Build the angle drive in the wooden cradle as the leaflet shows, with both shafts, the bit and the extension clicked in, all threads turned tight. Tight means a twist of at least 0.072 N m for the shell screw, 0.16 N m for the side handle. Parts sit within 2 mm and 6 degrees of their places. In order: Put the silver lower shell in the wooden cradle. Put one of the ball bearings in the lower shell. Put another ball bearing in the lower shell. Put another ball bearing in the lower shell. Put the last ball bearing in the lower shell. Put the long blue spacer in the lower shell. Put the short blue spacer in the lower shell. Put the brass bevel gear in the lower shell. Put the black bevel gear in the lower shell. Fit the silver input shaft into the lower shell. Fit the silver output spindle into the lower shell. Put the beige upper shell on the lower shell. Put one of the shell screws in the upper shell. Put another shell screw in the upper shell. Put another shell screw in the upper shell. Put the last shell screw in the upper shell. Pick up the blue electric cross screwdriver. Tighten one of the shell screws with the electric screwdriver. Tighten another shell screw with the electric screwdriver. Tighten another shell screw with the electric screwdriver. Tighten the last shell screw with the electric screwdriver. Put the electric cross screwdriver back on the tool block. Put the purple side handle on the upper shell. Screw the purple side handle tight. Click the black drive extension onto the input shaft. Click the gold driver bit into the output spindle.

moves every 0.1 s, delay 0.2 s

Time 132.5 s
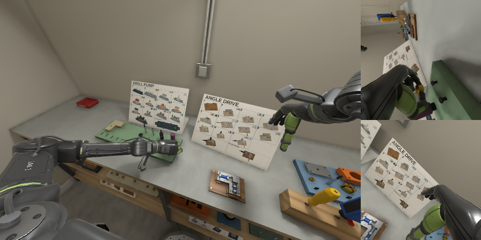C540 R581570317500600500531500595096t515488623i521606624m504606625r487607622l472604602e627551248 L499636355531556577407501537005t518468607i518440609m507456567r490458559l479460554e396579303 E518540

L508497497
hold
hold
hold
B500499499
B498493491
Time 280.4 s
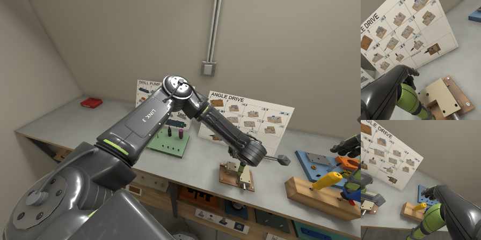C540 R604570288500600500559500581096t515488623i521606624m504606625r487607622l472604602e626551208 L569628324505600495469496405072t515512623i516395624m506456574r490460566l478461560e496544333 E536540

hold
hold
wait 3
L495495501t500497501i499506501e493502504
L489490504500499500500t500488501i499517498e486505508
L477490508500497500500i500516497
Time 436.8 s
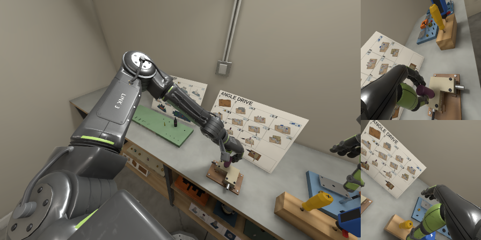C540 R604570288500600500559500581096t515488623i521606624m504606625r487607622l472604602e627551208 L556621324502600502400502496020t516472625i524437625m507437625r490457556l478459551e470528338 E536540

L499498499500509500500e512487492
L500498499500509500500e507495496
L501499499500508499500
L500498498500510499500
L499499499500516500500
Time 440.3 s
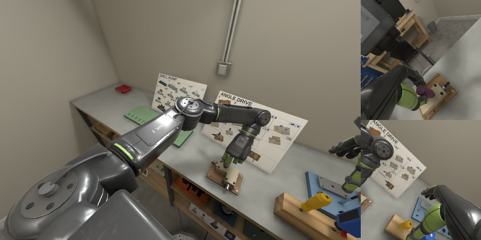C540 R604571288500600500559500581096t515488623i521606624m504606625r487607622l472604602e626552208 L556622324499600498572502570020t515471625i524436625m507436625r490457556l478459551e505559327 E536540

Lt500501500i500501500m500501500
Lt500502500i500498500m500498500
Lt500504500i500496500m500496500
Lt499506500i500492500m500493500r500501502l500501501
Lr500501504l501503503
Lt500502500i500498501l501502505
Lr500501506
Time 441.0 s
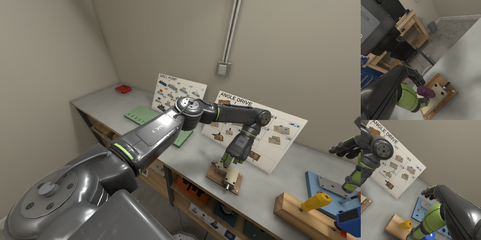C540 R604571288500600500559500581096t515488623i521606624m504606625r487607622l472604602e626552208 L556621324500600498572502570032t515477625i524430625m507430626r490458557l478459552e506559328 E536540

L498501500500492500500i500501500r500501505l500500502
L499503500502477500500r500501504l500500502
L498502501503463500500r500500502e476501515
L498500501501454499500m499500500r500500502l501500502
L498499501500449499500
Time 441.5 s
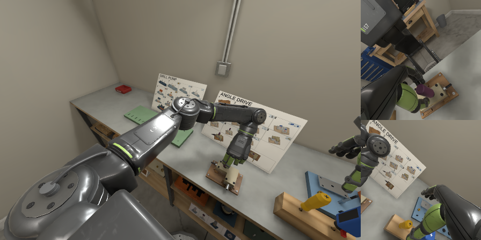C540 R604571288500600500559500581096t515488623i521606624m504606625r487607622l472604602e626552208 L556623325500600500554500584034t515478625i524429625m507428626r490460565l478461557e503560329 E536540

L498500500500447500500l500500502e452499520
L498499499500448500500
L499498499500448499500e453491514
L499499499500448499500
L499498499500450499500e463481506
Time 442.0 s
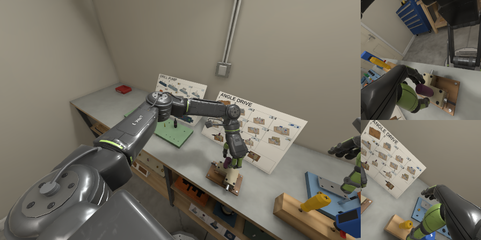C540 R604572288500600500559500581096t515488623i521606624m504606625r487607622l472604602e627552207 L556624325499600501465499594034t515478625i524429625m506428626r490460566l478461560e481560340 E536540

L499498499500453499500
L500499499500459499500e488466499
L500500499500467499500t500493499i500505500m500506499e502460495
L499498498500482499500
Lt500494500i500505500m500505500
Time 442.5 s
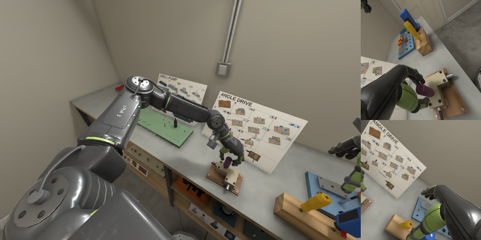C540 R604572288500600500559500581096t515488623i521606624m504606625r487607622l472604602e627552208 L556623325500600501407500536034t515478625i524429625m506428626r490460566l478461560e466547342 E536540

L499499499t500501500i500505500m500504500
Li500505500m500504500
Li500501500m500505500
Lm500505500
Lt500498500i499502500m501500500
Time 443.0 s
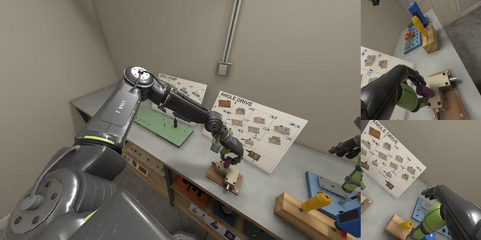C540 R604571288500600500559500581096t515488623i521606624m504606625r487607622l472604602e627552208 L556623324500600500404500527023t515475624i524436626m506437625r490460566l478461560e467540341 E536540

Lt500493499i499505499m500501499r500500499l501500499
Lt501491498m500503498r500500497l501500497
L498499500500504500500t501491498i499505498m500504498
L499499500500516500500i499506498r500500497l501500497e494530505
L498499500500529500500r500500497l501499497
L498499500500539500500t500492498r500500497
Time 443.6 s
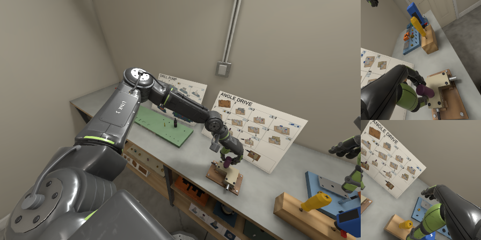C540 R604571288500600500559500581096t515488623i521606624m504606625r487607622l472604602e626552208 L556623325500600501405500532020t515473624i524437626m506438625r490460564l479461557e466541342 E536540

L498499500500544500500t500491498m500504498r500500497l500500498
L499499500499547500500t500490498i499508498m499505498r500500497l500500498e534519495
Re500501501 L499499500500548500500i499509498m499506498
L498498500500548500500r500499498l500499498
L498499500500548500500t500490497m500506498r500499498
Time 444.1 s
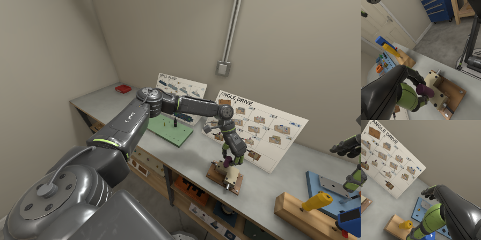C540 R604570288500600500559500581096t515488623i521606624m504606625r487607622l472604602e626551208 L556621325500600500453500588020t516472624i524436626m506438625r490460559l479460553e473556342 E536540

L498500500500548500500t500491498m500505498l500499499
L498499500501548500500t500493498i498508497r499499499l500499499e546499479
L498499500501548500500t500491498e544493477
L498499501501547500500t500490497i498509497m500506498r500499499l500499500
L499499501501542500500t500489497i499508498r500499499
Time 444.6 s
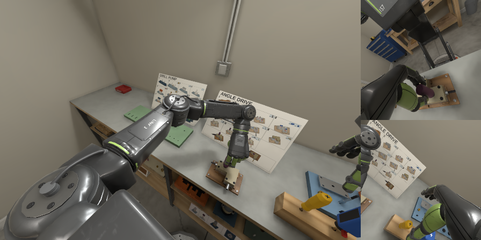C540 R604571288500600500559500581096t515488623i521606624m504606625r487607622l472604602e626552208 L556622324500600500538500592020t515472624i524437626m506438625r490459557l478459551e496560334 E536540

L499499500501533500500r500499499
L499498501501519500500
hold
hold
Lt501490498m500505498
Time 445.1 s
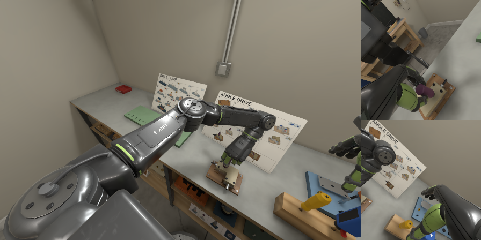C540 R604571288500600500559500581096t515488623i521606624m504606625r487607622l472604602e626552208 L556623325500600500582501557019t515472624i524437626m506438625r490457556l478458551e507559326 E536540

Lt500495499i499504499m500503499
Lt500501500i500499500m500499500
Lt500502500i500498500m500498500
Lt500504500i500496500m500496500
Lt500506500i500492500m500492500r500501502l500501502
Lt500504500i499493499m500492499r500501504l501502503
Li499497499m501495499r500503505l501502506
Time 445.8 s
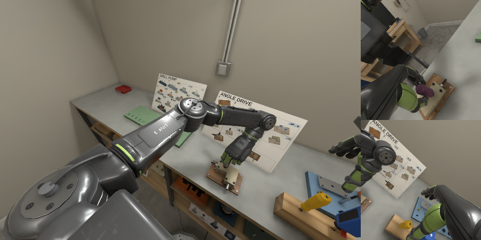C540 R604571288500600500559500581096t515488623i521606624m504606625r487607622l472604602e626552208 L556623325500600500582500557027t514475624i524432626m506434626r490457556l478458551e508559326 E536540

Lt501500500i500501500m501499500r500501506
L498499499500492499500l500500503e498498502
L497500500500478499500i500501500m500501500r500499503l500500502
L497499501500465500500m500501500r500500502l500500502
L498499500500457500500r500500502e475503516
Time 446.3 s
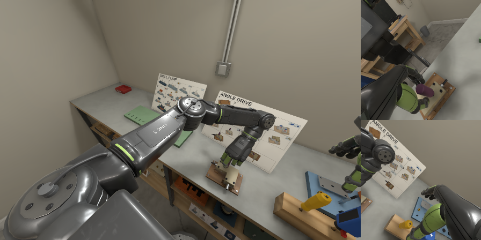C540 R604571288500600500559500581096t515488623i521606624m504606625r487607622l472604602e626552208 L556623325500600501577499564034t515478624i524429626m507428625r490460564l479460557e507558327 E536540

L498499500500454500500
L498498500500452500500
L498499499500452499500e458499520
L499498498500452499500
L498498498500452499500e455492514
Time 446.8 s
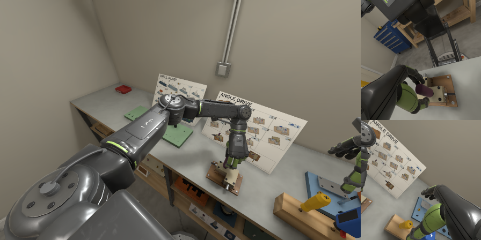C540 R604572288500600500559500581096t515488623i521606624m504606625r487607622l472604602e626552208 L556623325499600501506499600034t515478624i524429625m506429625r490459566l478460559e492560335 E536540

L499498499500453499500
L499499499500453499500
L500500499500453499500e473476503
L500498498500457499500
L499498498500464500500
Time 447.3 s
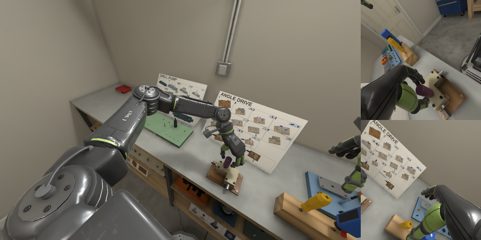C540 R604571288500600500559500581096t515488623i521606624m504606625r487607622l472604602e627552208 L556623324499600501427499568034t515478624i524429625m507429625r490459566l478460559e470555342 E536540

L500498498500473499500t500496500i500505500m500505500
L500499499500486499500
L499499499500496500500t500496500i500505500m500505500
Lt500501500i500505500m500505500
Li500505500m500505500
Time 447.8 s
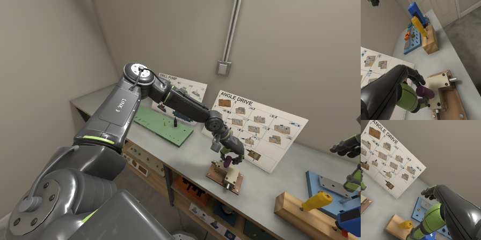C540 R604570288500600500559500581096t515488623i521606624m504606625r487607622l472604602e626552208 L556622324500600500404500527026t515475624i524434625m506434625r490459566l478460559e467537341 E536540

Li500505500m500505500
Lt500499500i500501500m500501500
Lt500494499i499502499m500502499r500500499
Lt501490498i499504498m500504498r500500497l501500498
Lt501487497i499506498m499506497
L499499499500505500500r500500497l501500497
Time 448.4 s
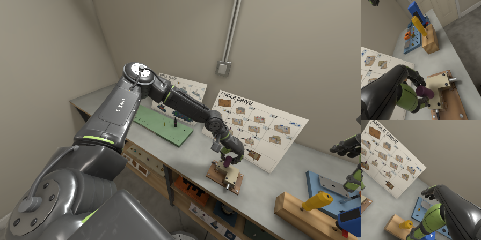C540 R604570288500600500559500581096t515488623i521606624m504606625r487607622l472604602e626552208 L556621324500600500404500527022t515475624i524438625m507438625r490459566l478460559e467537341 E536540

L499499499500517500500i499507498r500500497e494533507
L498499500500530500500m500506498r500500497l500500498
L498499501499540500500r500500497l500500498
L498499501499545500500t499489497l500500498
L498499500500547499500r500499497l500499498e531521495
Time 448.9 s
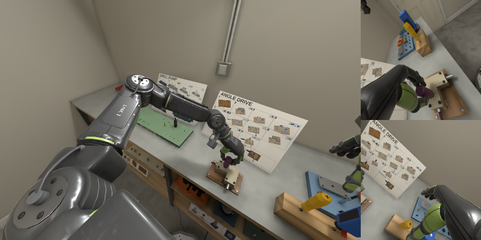C540 R604571288500600500559500581096t515488623i521606624m504606625r487607622l472604602e627552208 L556623324500600501413499548020t516473624i524439625m506438625r490460561l479460556e466549343 E536540

L499499501500548499500
L499499501500549500500l500499498e547507488
Re500503501 L499499501500548500500t499490498r499499498
L499499501501548500500
L499500502501548500500
